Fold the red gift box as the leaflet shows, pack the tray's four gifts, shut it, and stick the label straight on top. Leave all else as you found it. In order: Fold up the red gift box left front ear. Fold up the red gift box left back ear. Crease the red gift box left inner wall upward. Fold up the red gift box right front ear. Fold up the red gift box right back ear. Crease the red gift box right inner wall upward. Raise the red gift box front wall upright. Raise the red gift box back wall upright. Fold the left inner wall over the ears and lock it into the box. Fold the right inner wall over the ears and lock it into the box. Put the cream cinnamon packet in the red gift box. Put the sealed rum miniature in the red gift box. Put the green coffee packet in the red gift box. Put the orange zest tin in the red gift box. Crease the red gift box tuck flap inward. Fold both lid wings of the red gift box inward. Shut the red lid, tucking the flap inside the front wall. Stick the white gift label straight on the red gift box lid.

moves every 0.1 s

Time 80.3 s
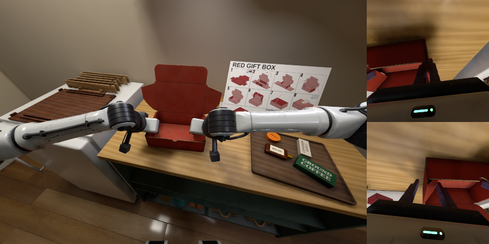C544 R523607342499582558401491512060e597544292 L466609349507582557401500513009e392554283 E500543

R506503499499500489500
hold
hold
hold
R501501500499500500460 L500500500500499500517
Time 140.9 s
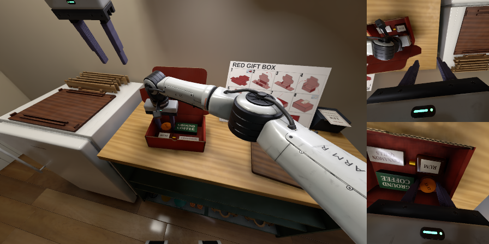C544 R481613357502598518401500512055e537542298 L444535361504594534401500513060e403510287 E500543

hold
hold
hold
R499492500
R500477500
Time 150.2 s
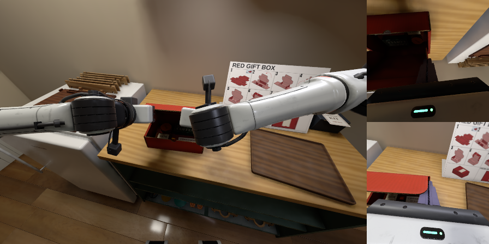C543 R521578338512562578598505481002e586525297 L468578345508562578400504507002e388538282 E500543

L501506501497500500540
L501506501497500501540
L501504502497500501540
L500501501499500501526
L500500501
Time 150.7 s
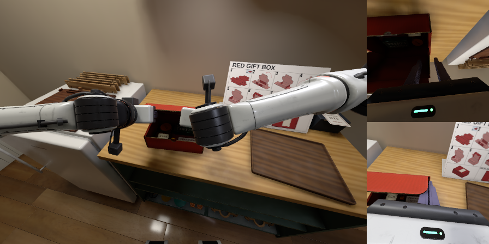C543 R521578338512562578598505481002e586525297 L468579345508564577400504506042e389539282 E500543

hold
L500500501
L500499499499500500500
Re503502499 L499493491498501500500e497491497
L494487484497500500500
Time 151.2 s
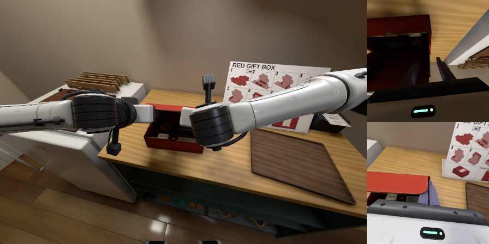C543 R521577338512562578598505481002e586525296 L468578343508565576400504507057e388537282 E500543

L478489489497500500500
L463493498497499500500
L464489505495495498500
L477481508492490497500
L490476508490487497500
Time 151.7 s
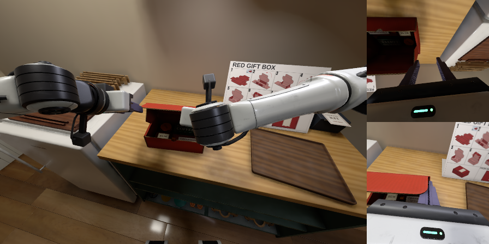C543 R521577338512562578598505481002e587524296 L453570341504571570400507499057e380533273 E500543

L497474507489486496500e519479519
L501475507488486496500e522477520
L504478505488486496500
L511485503489486496500
L516491501489486496500
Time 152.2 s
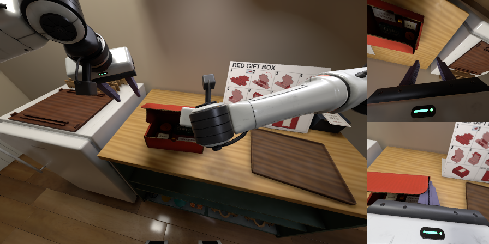C543 R521577338512562578598505481002e586525296 L455557344494585552405511471057e392522283 E500543

L521497500489486496500
L525501499489486496500e532485517
L527503498489486495500e531479512
L527502498490486495500e530477508
L527502498490486496500e531485509
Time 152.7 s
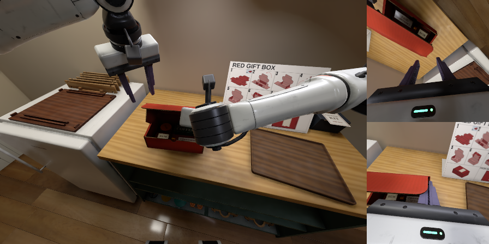C543 R521577338512562578598505481002e586525296 L468557342490595531418509444057e409513291 E500543

L528502498489486496500e532489509
L528502497489486495500e532489507
L528501498489486495500e531494506
L528502498489487495500
L528502498489487495500
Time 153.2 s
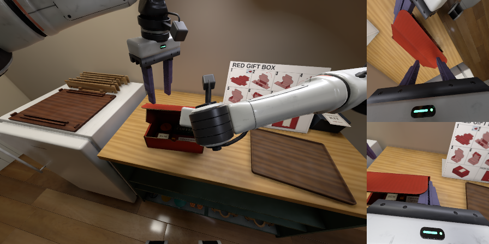C543 R521577338512562578598505481002e586525296 L484557340493599507436501423057e428509296 E500543

L529504497489486495500
L528507496490487496500
L521514495494492497500
L513520495497497499500
L506514497
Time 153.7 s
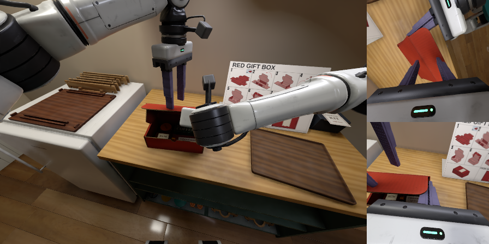C543 R521578338512561578598505482002e587525296 L496562337498600491451491413058e440513299 E500543

L504509499500500499500
L503506501
hold
R499504501494500500512
hold
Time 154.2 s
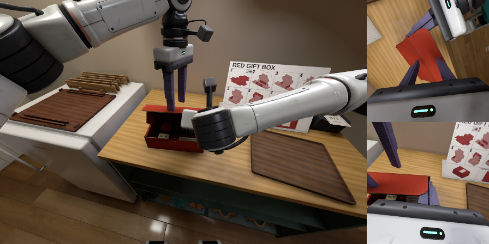C543 R522578338511561579598505482002e587525296 L496563337498599490451490413058e440514299 E500543

hold
hold
hold
hold
R498497499
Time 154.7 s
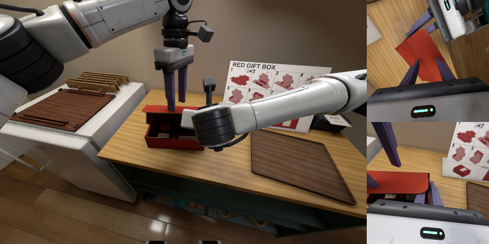C544 R522580338511563577598504482013e587525296 L496563337498599490451491413057e440514298 E500544

R497490491497500501500
R499484484496500501500
R514485487496499502500
R529491498495498504500e544496480
R527496514492496508500
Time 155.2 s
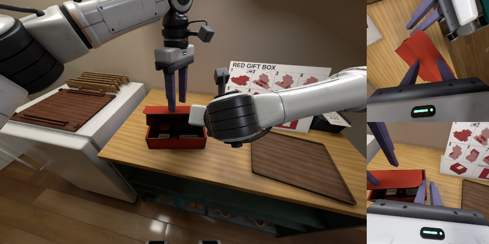C544 R527575333508568573598506483014e596523292 L497564337499599490451491413057e440514299 E500543

R515501525489494511500
R508502531488493513500
R506501532488493513500
R503502530489493513500
R499504528489493513500
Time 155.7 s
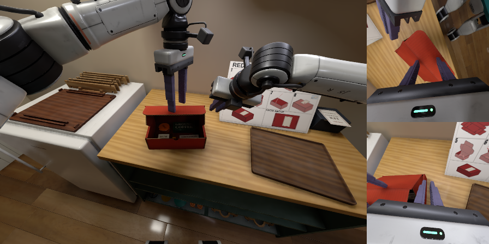C544 R532575349483581556596526492014e612529282 L497564337499600491451492413057e439514299 E500543

R494507525489493512500
R488509522490492513500
R482511519490493513500
R478513517490493513500
R475514515490493512500
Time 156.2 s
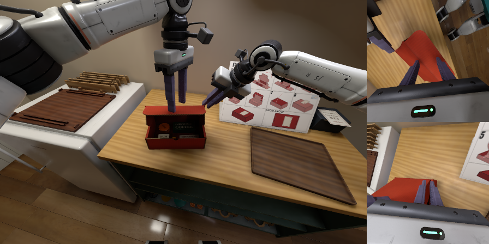C544 R525580361456583535588548497014e608536286 L497564337499600491451492413057e439514299 E500543

R475515514490493512500
R474514514490493513500
R475515514489493513500
R474517514490494512500
R472519512491495510500 L500501500
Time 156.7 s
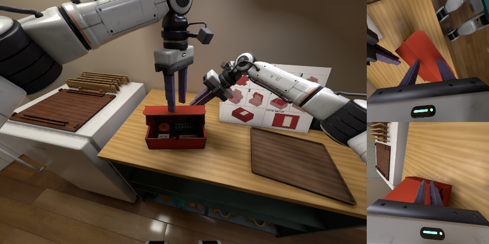C544 R511588368434574511574567496014e590546295 L497564337499600491451492413057e439514299 E500543

R472522507495497506500 L500504499501500500500
R474524502499499502500 L500508497502500500500
R479521496 L499510497503500500500
R483516492 L499510498
R491509494 L499508499501500500500
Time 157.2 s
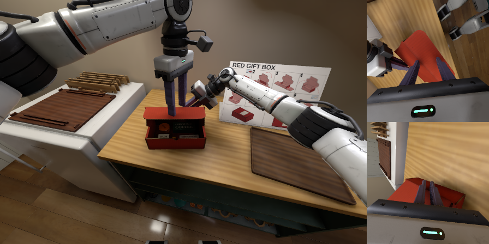C543 R498599369430571506571571495014e579552298 L496567336499600494451495413057e436516299 E500543

R495507495499500500500 L500506501
hold
hold
hold
L500508503501500500500
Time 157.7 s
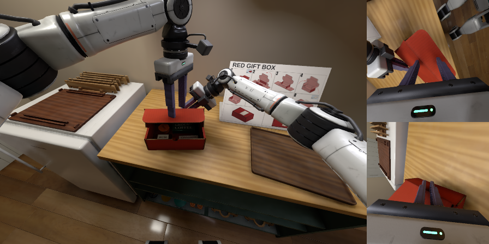C544 R497599368430571506571571495013e579552298 L496569335499600494451495413058e435516299 E500543

L500515504503500499500e495503501
L500519505505500499500e490504500
L500520507507500499500e488506500
L500520507508500499500e488506500
L500519507509500499500
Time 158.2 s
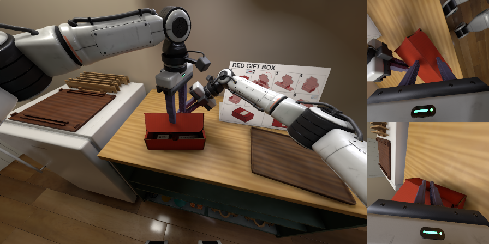C543 R497599368430571506571571495013e579552298 L497576337500600503451503413059e431518299 E500543

L500518505511500499500
L499516502512500498500
L499515500514500498500
L499515499515500498500
L499514498514500498500
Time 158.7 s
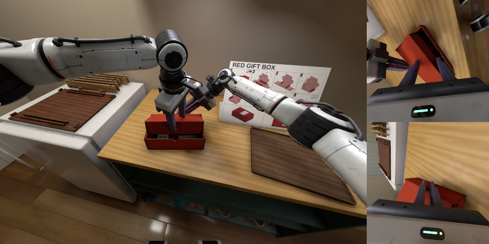C543 R497599368429571506571571495013e579552298 L496584336502597525452523415058e423519298 E500543

L499514498512501498500
R500504499 L499514497511501499500
L496513497510500499500
L483510500501500500500e484501495
L471508504491501501500
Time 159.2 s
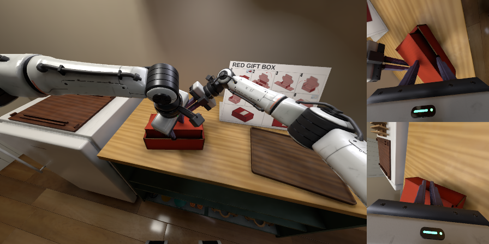C543 R496599368429571505570571495013e579552298 L494590334505591540453538420059e416521296 E500543

L476508504484500503500
L488510501482500504500
L496510499481500504500
L498510499482500503500
L499510500483500503500
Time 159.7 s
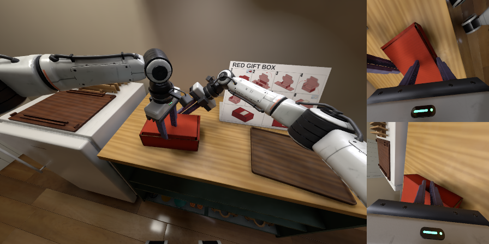C544 R497600368430571506570571495014e580553298 L488593334502599510452510413058e417525297 E500543

L499511500486501503500
L500509500492501502500
L499507500
hold
hold
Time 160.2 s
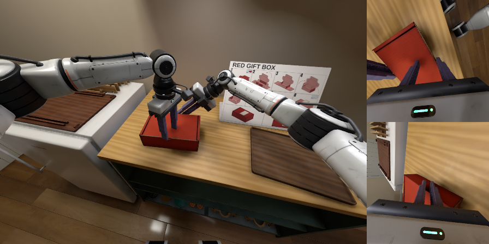C544 R497600368429571506570571495014e580553298 L488596334500600497451498413057e422527299 E500543

R507487503499500500500 L493497501
R516476507500502500500 L487488503
R532477506502507502500 L485481508500498500500
R546487500503510503500 L486481513500495500500e496488497
R553494496503511504500 L488487519500490501500
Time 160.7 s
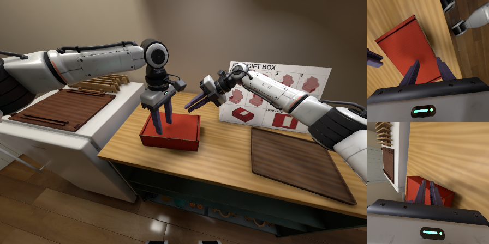C544 R510592370429569514568572490014e593551294 L482590337500600497454497411057e419524298 E500543

R552496493503511505500 L490493524501486501500
R552498491503512505500 L491496525502484500500
R552497491503512505500 L492496525502485500500
R551497491503512504500 L493497523502486500500
R551498490503512504500e536496460 L494498520501488500500
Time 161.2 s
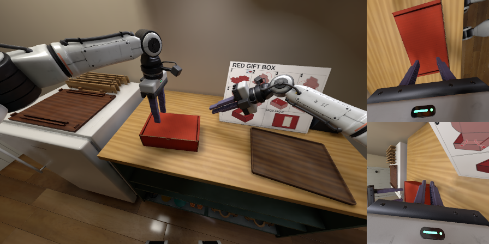C544 R538590365429561535558579480014e619553274 L477587350500600499480499402057e423523299 E500543

R552498490504512505500 L496499512501493500500
R553498490504511505500
R552498489503511504500
R552498489503512504500
R552498489503512504500
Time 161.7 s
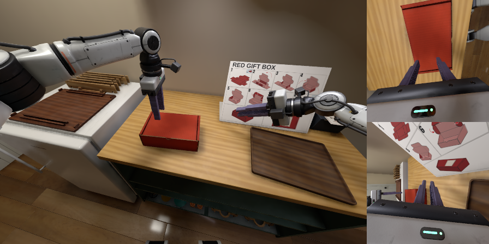C544 R567589359435552555546585474014e634550250 L476586353500600500486500401057e424523299 E500543

R552498489504512504500
R552498489504512505500
R553498488503512505500
R553498488503513504500
R553498488504513504500
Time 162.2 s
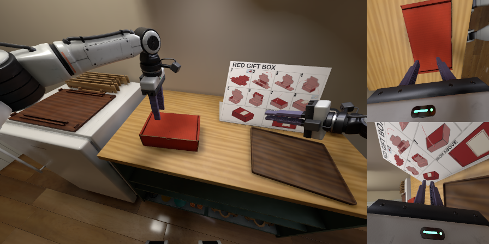C544 R596587352446543573532590470014e639541230 L476586353500600500486500401057e424523299 E500543

R553498488504512505500
R554498488504512505500
R553497488504513504500
R553497488504513504500
R553497487504513505500
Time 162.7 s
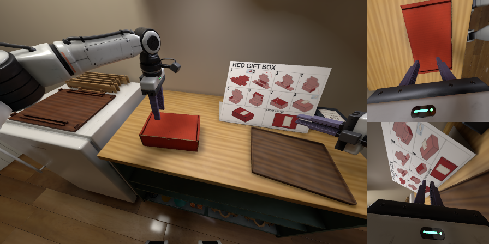C544 R626586345462533586517594471014e639532220 L476586353500600500486500401057e424523299 E500543

R554498487504513505500e499498486
R554498487504513504500
R554498487504513505500
R554498487503513505500
R553498487503513504500
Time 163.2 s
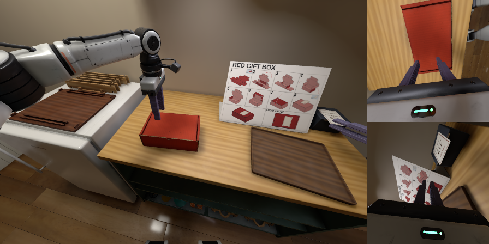C544 R656585337482524595502597476014e638531215 L476586353500600500486500401057e424523299 E500543

R548498488503512503500
R539499491503509503500
R522499495502505502500
hold
R500500500500501500500
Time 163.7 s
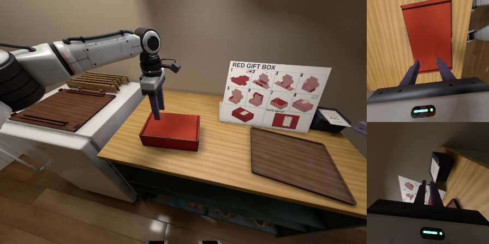C544 R672585333494519598495598480014e638532215 L476586353500600500486500401057e424523299 E500543

hold
hold
R501510505504500499516 L500500500500500500460
R502519510509500498500
R503524513512500497500
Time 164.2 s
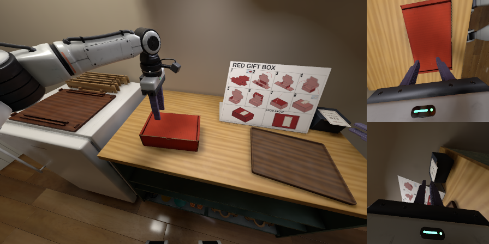C544 R673589335495513599496599487014e639536220 L476586353500600500486500401045e424523299 E500543

R504522514512500496500
R504515517508500497500
R505508520504500499500
R506503520502501500500
R505502519
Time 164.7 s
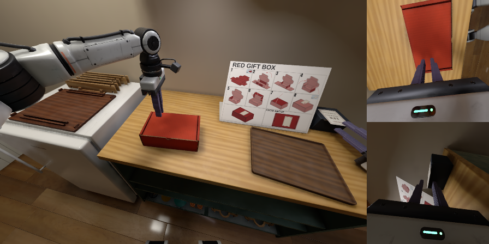C544 R675596344495500600500600500030e637549236 L476586353500600500486500401017e424523299 E500543

R503501512
hold
hold
hold
R500500500500500500470
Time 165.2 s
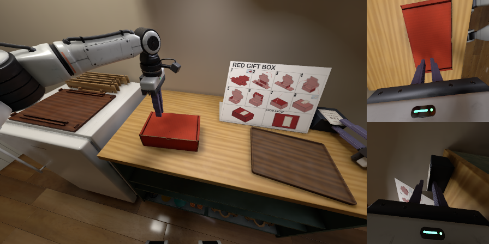C544 R676596347495500600500600500030e637550238 L476586353500600500486500401017e424523299 E500543

hold
R500500500
hold
hold
hold
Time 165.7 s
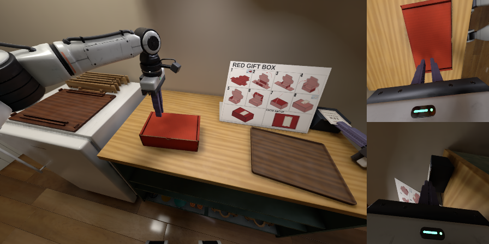C544 R676596347495500600500600500000e637550238 L476586353500600500486500401017e424523299 E500543

R500499499
R499496496
R498491492
R498481489
R496474487
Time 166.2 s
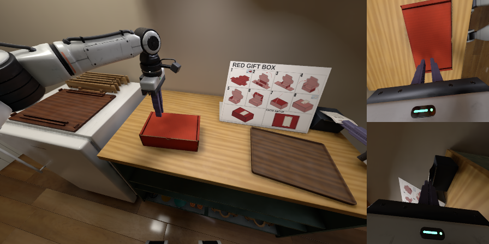C544 R675592345495500600500600500000e638546233 L476586353500600500486500401017e424523299 E500543

R487472482
R477474477501499500500
R466480474502499500500e500480460
R457486474502499500500
R450491479502498500500
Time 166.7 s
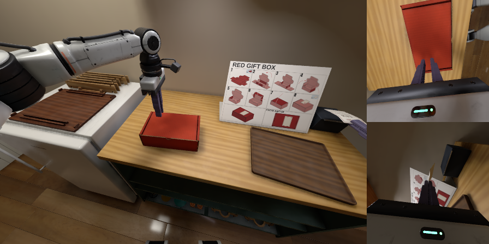C544 R658579331495498600500600502000e638534212 L476586353500600500486500401017e424523299 E500543

R446495485
R444499491501497500500
R444500495
R444502499501498500500
R444503501501498500500
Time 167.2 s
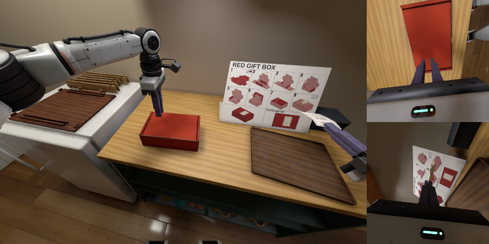C544 R628578328492496600500600504000e636531204 L476586353500600500486500401017e424523299 E500543

R444504502
R444505503500498500500
R445505504500497500500
R445505504
R445506504501498500500
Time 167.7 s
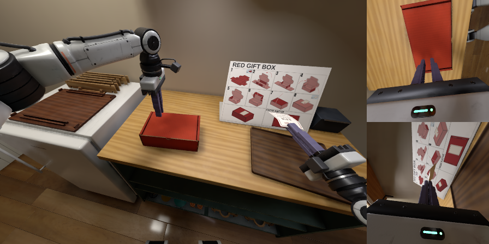C544 R597581330489496599499600504000e638535214 L476586353500600500486500401017e424523299 E500543

R445506505
R445506505500498500500
R445505505
R445505504500498500500e490523553
R445505504
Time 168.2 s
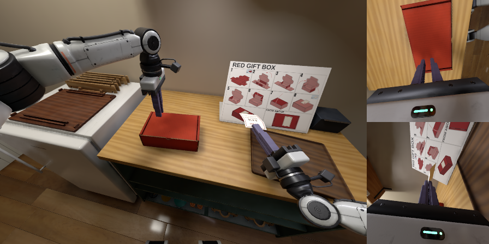C544 R567584332486495599499600505000e637548239 L476586353500600500486500401017e424523299 E500543

R444503504 L500500500
R444504503500499500500
R445503503
R445502502499499499500e461527546
R444501501499498500500e457524542
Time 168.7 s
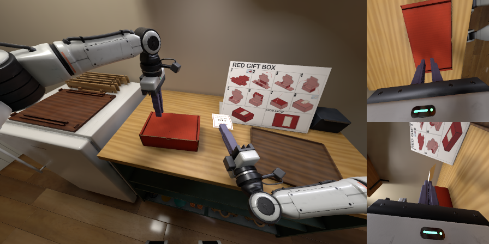C544 R536586334485496599500600504000e620564267 L476586353500600500486500401017e424523299 E500543

R444501501499498500500
R444501501498499500500
R444500501498499500500e447518528
R445500501e444508529
R446500501499499500500e444502526
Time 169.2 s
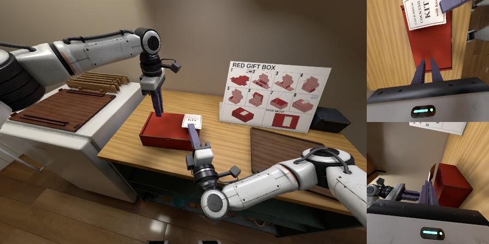C544 R506586335484498599500600502000e592574285 L476586353500600500486500401017e424523299 E500543

R451500501498499500500e450499520
R460499500498499500500e460498513
R477500500e478498506
hold
hold
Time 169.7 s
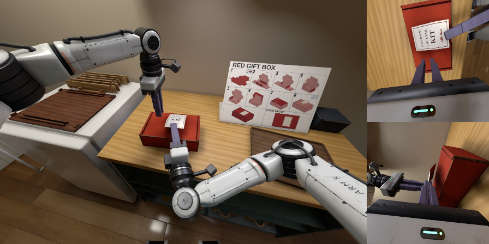C544 R492586336483500599500600500000e574574291 L476586353500600500486500401017e424523299 E500543

R500500499
L502501500499500500500
R499505500 L514502500497500501500
R499510500500499500500 L528503500494500501500
R500511499498499500500 L537504500493500501500
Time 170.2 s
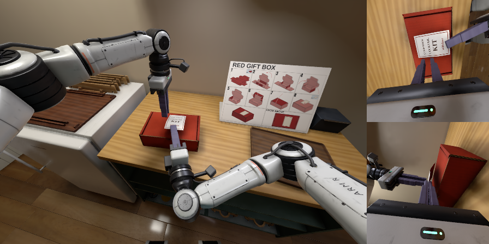C544 R492589335482500598500600500000e574575291 L484587353499600493486493401017e433525301 E500543

R501509500496500500500 L538506500493500501500
R500507500496500501500 L529512499494500501500
R500506500496500501500 L517518499497500501500
R499504499497500500500 L506518501
L501514501500500500500
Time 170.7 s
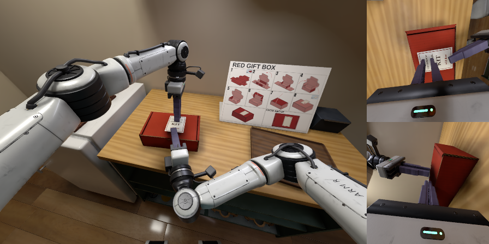C544 R492592335482506598499600493000e575576290 L495595353498599486487486402017e453530301 E500543

R500499500 L500508501
hold
hold
hold
R500500499500500500510
R500500499500500500509
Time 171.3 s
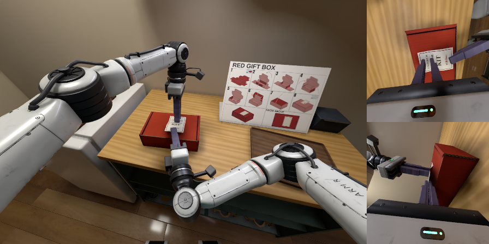C544 R492592335482507598499600493000e575576290 L495595353498599486487486402016e454531301 E500543

hold
hold
hold
hold
R500500499 L500505501502500500500
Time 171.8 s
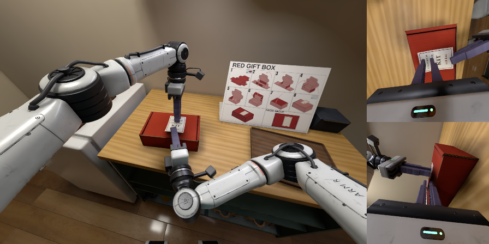C543 R492592335482507598499600493009e575576290 L495595353498599486487486402017e454531301 E500543

R499500494 L500506501506500499500e477496503
R498501490500499500500 L500507501509500498500e467493502
R498500488500497500500 L499508500510500498500
R499500488500495501500 L500508500508500499500
R499500488500493501500 L500508500
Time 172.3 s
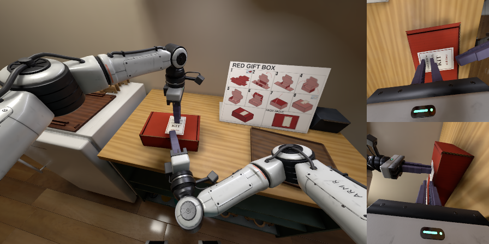C543 R491592329478506597499600493009e576577290 L495596353500600502486502401017e440528302 E500543

R506500489500492500500 L500508500
R518500491501492500500
R529500492501491500500 L500503500
R535499492502490500500e554475489 L500493500
R537499491502490500500e554471484 L499486493
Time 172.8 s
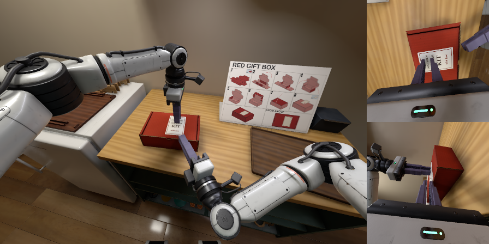C544 R502591323462505592500600495009e596569286 L495595353500600501486501401017e440527301 E500543

R537498490502491500500 L496483480
R537498490502491501500 L495491470
R537499490501490501500e554475454 L495503468
R537499490501490500500e553478441 L497511475500500500500
R538499490502490500500e547480432 L498514488501500500500
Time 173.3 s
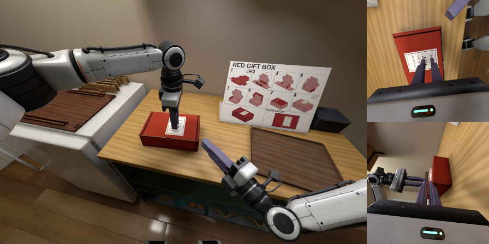C544 R522590318446502584500600498009e625554264 L493593339500600503486503401017e428524300 E500543

R536500490502491500500e537482432 L500514497
R533501490502492500500e525484441 L500513500
R524501493501494500500e514488459 L500509500
R511501497500497499500
L500502500
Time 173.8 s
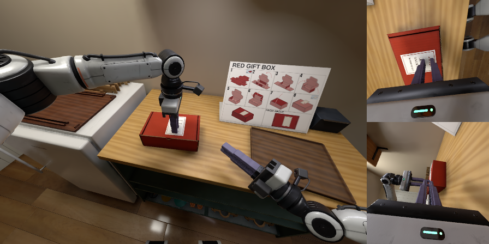C543 R537591313436500577500600500009e637547239 L493596339500600504486504401017e427526300 E500543

L500490500498500500500e502493499
R500500501 L500484500e503490499
L500489500
hold
hold
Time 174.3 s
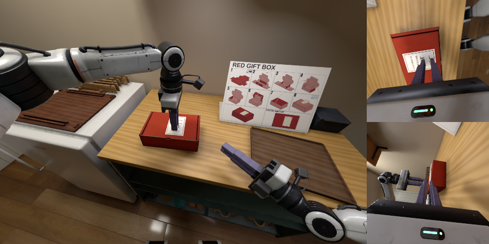C544 R537590313436500577500600500009e637547238 L493592339500600502486502401017e428523300 E500543

L500500500
R500500500500500500540 L495494499500500500540
R500500500500500500540 L485485498499500500540
R500500500500500500540 L475477497499500500540
R500500500500500500540 L466474497499500500540
